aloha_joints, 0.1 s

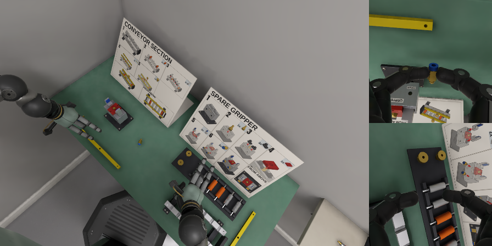R joints -33 33 -7 133 -22 -49 76, 389 -195 123, 61 23 -76, 77 -40 49, 30, tips 0 -24 129, 23 102 129, 0 23 131, -23 103 129. L joints 50 70 -84 114 -48 -29 13, 429 317 78, 25 -9 -96, 30 95 -1, 8, tips 0 16 129, 23 -91 138, 0 -9 131, -23 -95 136. Torso joints 923. Base. Camera 283 -140 888, 38 6 -92, 40 -91 11
[0.867, 1.213, -1.470, 1.992, -0.838, -0.505, 0.226, 0.06, 0.000, 0.016, 0.129, 0.023, -0.091, 0.138, 0.000, -0.009, 0.131, -0.023, -0.095, 0.136, -0.571, 0.576, -0.127, 2.322, -0.378, -0.860, 1.322, 0.24, 0.000, -0.024, 0.129, 0.023, 0.102, 0.129, 0.000, 0.023, 0.131, -0.023, 0.103, 0.129, 0.923, 0.000, 0.000, 0.000]

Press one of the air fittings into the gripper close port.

[0.935, 1.074, -1.482, 1.951, -0.993, -0.435, 0.373, 0.00, 0.000, 0.005, 0.123, 0.023, -0.088, 0.140, 0.000, 0.008, 0.120, -0.023, -0.095, 0.135, -0.568, 0.577, -0.127, 2.322, -0.384, -0.861, 1.329, 0.24, 0.000, -0.025, 0.129, 0.023, 0.102, 0.129, 0.000, 0.024, 0.130, -0.023, 0.103, 0.130, 0.922, 0.000, 0.000, 0.000]
